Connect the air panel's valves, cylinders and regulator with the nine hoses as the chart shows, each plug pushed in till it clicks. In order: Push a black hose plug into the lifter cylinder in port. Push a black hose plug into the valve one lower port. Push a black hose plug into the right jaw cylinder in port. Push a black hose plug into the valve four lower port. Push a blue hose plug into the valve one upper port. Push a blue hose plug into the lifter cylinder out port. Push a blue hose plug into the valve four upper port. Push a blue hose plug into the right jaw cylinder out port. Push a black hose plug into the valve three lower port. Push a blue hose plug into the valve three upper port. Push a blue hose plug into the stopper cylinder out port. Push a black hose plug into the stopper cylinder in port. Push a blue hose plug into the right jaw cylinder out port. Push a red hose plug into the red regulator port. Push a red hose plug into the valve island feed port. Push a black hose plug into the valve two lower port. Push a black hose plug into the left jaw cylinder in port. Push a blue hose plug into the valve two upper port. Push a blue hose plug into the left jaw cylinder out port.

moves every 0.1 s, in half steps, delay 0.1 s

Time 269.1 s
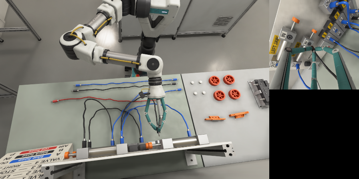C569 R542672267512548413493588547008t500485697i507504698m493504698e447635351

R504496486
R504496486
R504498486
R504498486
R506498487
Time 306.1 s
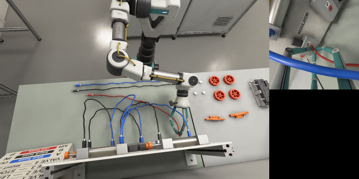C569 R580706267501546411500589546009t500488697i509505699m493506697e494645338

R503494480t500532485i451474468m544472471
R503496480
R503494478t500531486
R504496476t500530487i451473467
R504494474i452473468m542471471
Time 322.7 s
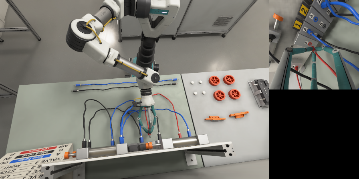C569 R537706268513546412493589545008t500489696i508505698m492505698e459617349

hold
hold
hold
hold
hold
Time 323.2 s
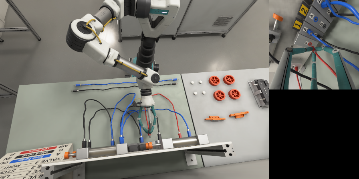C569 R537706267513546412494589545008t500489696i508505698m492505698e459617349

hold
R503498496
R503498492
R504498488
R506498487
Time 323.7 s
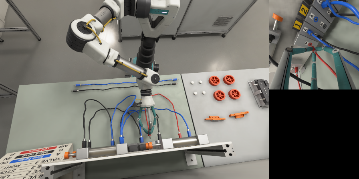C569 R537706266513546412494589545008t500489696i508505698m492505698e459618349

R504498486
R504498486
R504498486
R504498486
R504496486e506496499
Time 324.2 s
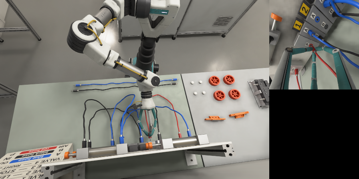C569 R538706263513546412493589545008t500489696i508505698m492505698e460618348

R504496484e507500497
R504496484e507500497
R504496484
R503494482
R503494480
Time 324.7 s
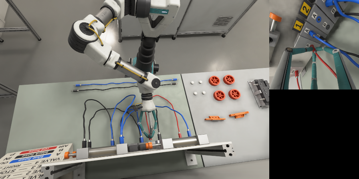C569 R538706261513546412494589545007t500490696i508506698m492505698e461618348

R505494481
R505492479
R504494476
R504492474
R504492474
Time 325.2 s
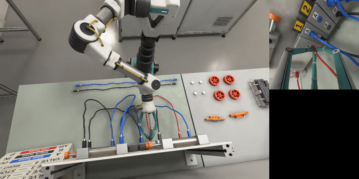C569 R539706260513547413493588546008t500492694i507508698m491507698e461618348

hold
hold
hold
R501498490
R503500496
R502500502
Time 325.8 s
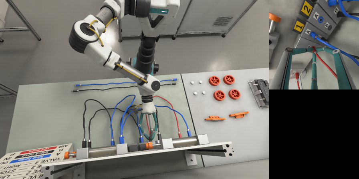C569 R539706259513546412493589546008t500491695i507508698m491506698e462618347

R501500506e498498502
Re500498500
hold
R501498504
hold
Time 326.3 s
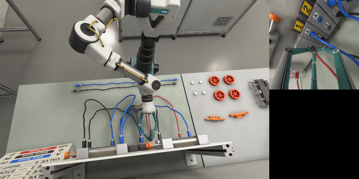C569 R538706259513546412493589545007t500490695i507507698m491505699e462618347

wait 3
Rt500527488i459474474m543476473
Rt500512496i479485488m523487488
Rt500494503i504500499m498502499
Rt500488504i513505501m489507501
Rt500487503i514507501m488508501
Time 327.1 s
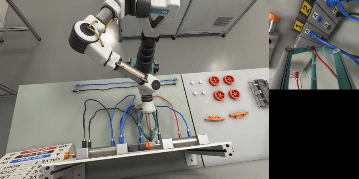C569 R538706259513546412493589545017t500483698i512507698m487507698e461618348

Ri513507502
Rt500496501i508505502m497502501
Ri505503501
R498494512m501499500
R493488531t500497501i501501500
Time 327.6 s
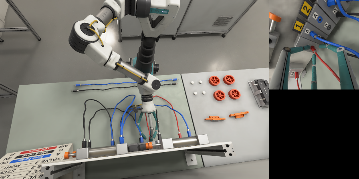C569 R538706260513546412493589545038t500477700i525514700m479512700e461618348

R485468558502500500500i499500500
R475440583502502500500t500501500i498500500e458450536
R469414597506504501500e452426551
R469396601508508501500i498499500e452412562
R471386597512512502500e460408567
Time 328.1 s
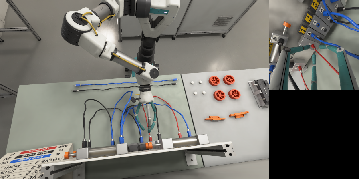C569 R533694274512548413494588547036t500476700i522514700m479512700e454608355

R474382595516516502500i499498500e465406572
R476384593520520501500e477410571
R476390595524528502500i499499500e488416567
R476404593526534500500e497428558
R473422587529540498500e505442545
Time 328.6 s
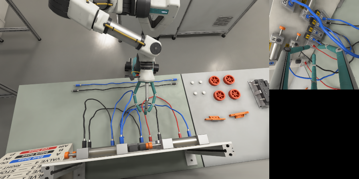C569 R526673293499559419502581558035t500476700i520512700m479511700e450590368

R466442578529544496500e505458535
R451464570527546496500e494472529
R432484565525546494500e478490527
R412500560523546493500e459504528
R397512555524548491500e441518530
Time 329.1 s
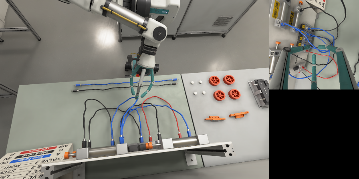C569 R514667308479572434524569568035t500476700i520511700m479511700e448584375

R385522552522548491500e430528534
R378528549522548489500e421536539
R374532544522546489500
R371534541520546487500
R369536537520546487500
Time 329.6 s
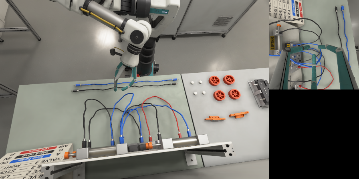C569 R488673319467583455551556565035t500476700i520511700m479511700e432591383

R368538533518546485500e410568559
R370540529516546484500e414570564
R373542528515546482500
R375544524513546480500e420596563
R378546520513546480500e424600563
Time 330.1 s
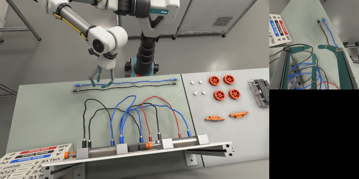C569 R462682326467591475576541550035t500476700i520511700m479511700e415606396

R378550516511546479500
R381552515511546479500
R383554515509546479500
R387562514509544479500
R391576514509542479500
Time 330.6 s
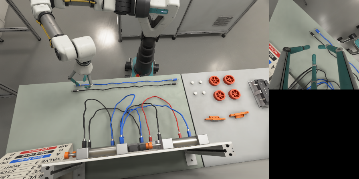C569 R438694330477597492593525526035t500476700i520511700m479511700e404623408

R411582511506534485500
R442576508503522490500
R473556504e490538515
R491532503
hold
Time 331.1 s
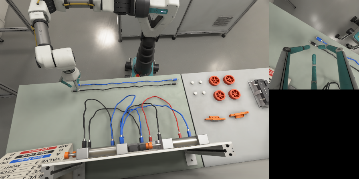C569 R427708331483599498598517512035t500476700i520511700m479511700e401632413

hold
hold
hold
R500510502t500504500i497498500m503499500
R496526501t500506498i494497498m506497498
R492544501t500518494i478488492m521488492
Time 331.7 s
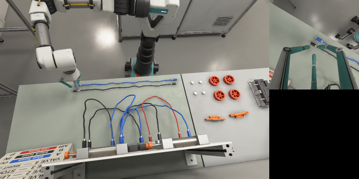C569 R426709331483599498598517512030t500479700i519510700m481511700e400633413

R492554501t500503499i497498499m502499499
R496554501t500509498i489493497m511494497
R498546502t500492503i511506504m490506504
R500534502
R502524502
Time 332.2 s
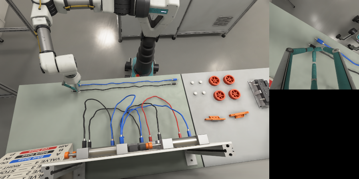C569 R425719331483599498598517512013t500486698i510506698m489506697e400636413

R502516502i503502501
R502512502
R500508502
R498508502t500499501
R494510501500500500500
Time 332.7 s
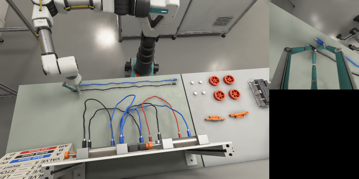C569 R425722331483598498598517512025t500482699i517509699m483510699e400636413

R492510501
R492510501499500504500
R494512501501500508500t500496502
R496514501500500514500
R500514502499500518500t500493503
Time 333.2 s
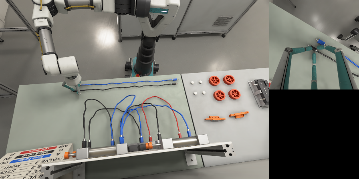C569 R423722331479598497597521512023t500485698i517509699m483510699e401636412

R500514502t500493503
hold
hold
hold
hold
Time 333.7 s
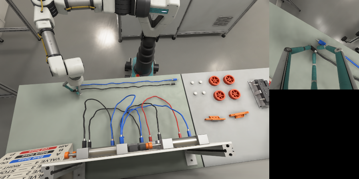C569 R423723331472596496595528511027t500480700i517509699m483510699e401635410

R499506504500500502500t500499501
R502508502498500512500t500501500i496498500m503498501
R504512503499500522500
R506514503498500530500i496498500m504498500
R508516503497500534500i496498500m505497500
R505516505497500536500i496498500m505498500
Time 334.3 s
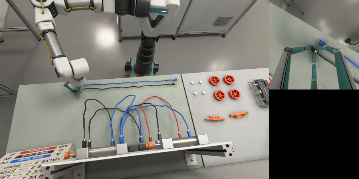C569 R423724331461592495591539511019t500481699i512507699m487507699e403633404

R506518503497500536500i496498500m504498500
R504518503497500534500t500508498i492497498m508497498
R500516502498500530500t500510497i491498497m509498497
R497514504t500512496i490498497m509498497
R497512504t500512496i489498497m510498497
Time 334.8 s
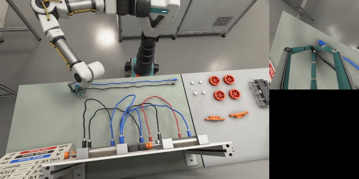C569 R423724331441580493580559510013t500481699i510502698m491502698e408631393

R497510504499502504500t500512496i488497496m512497496
Rt500513496i487497496m513496496
R495504503t500514495i485496495m515496495
R495496503t500515495i484496495m516495495
R495486503t500516495i483495494m517494494
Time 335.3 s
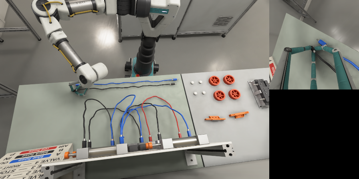C569 R423724331439579493578562509012t500482699i509503697m491502698e408631392

R497474504t500516495i482492493m519492493
R500456502i480489491m521490490
R504440503t500514495i478487490m523488489
R504432503t500515495i477487489m524487488
R504436503t500516494i475487488m525487488
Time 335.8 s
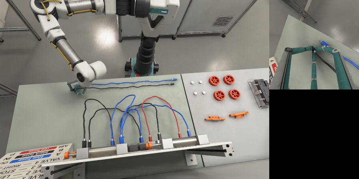C569 R422718331439579493578561509010t500485698i509504698m491504698e407629395

R504452503t500517494i474486487m526486487
Rt500518493i472486486m528486486
Rt500519493i471485485m529485485
Ri470484485m531484484
Rt500520493i469483484m532483483
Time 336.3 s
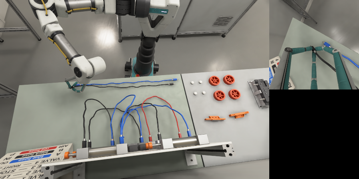C569 R422711331439579493578562509010t500486697i508505698m491504698e407628397

Rt500521492i467483482m533483482
Rt500522491i466482481m534482481
Rt500523491i465482481m536482480
Rt500524491i464481480m537481479
Ri463480479m538480478
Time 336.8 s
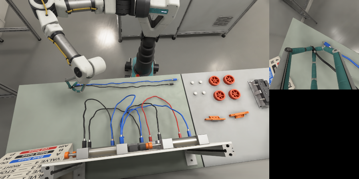C569 R422711331439579493578562509009t500487697i508505698m492505698e407628397

Rt500525490i461479477m540480477
R502492500500496500500t500526489i460479476m541479475
R502482498502488498500t500527489i459478475m542479475
R505468495503478494500i458478474m543478473
R505454493503466490500t500528488i457477473m544477472
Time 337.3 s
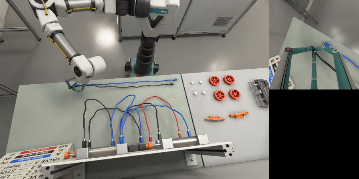C569 R422709330440579491578561514009t500487697i508505698m492505698e406628399

R507444491504458488500t500529488i455477472m545477471
R508438489506454489500t500530487i454476471m546476470
R510434487506452489500t500531487i453475470m547476469
R514434488506450489500i453475469m548476468
R522434489506450489500
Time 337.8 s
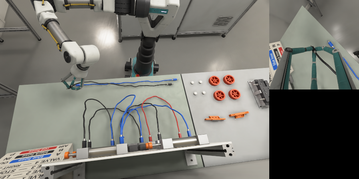C569 R424698327452585477575553540008t500487697i508505698m492505698e402630411

R529434492506450489500
R545434495503450490500e492502537
R564436501503450490500
R588438507503450492500
R609442514505452495500
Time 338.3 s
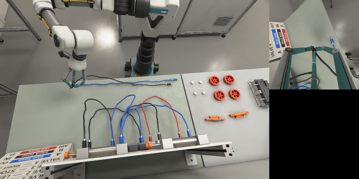C569 R435686325468588466560547565008t500487697i508505698m492505698e400629416

R625448519505456497500
R636456522503460496500
R642462525500464498500t500530487i452476468m549477467e522448459
R644466525500466498500e529440452
R644470521498468500500
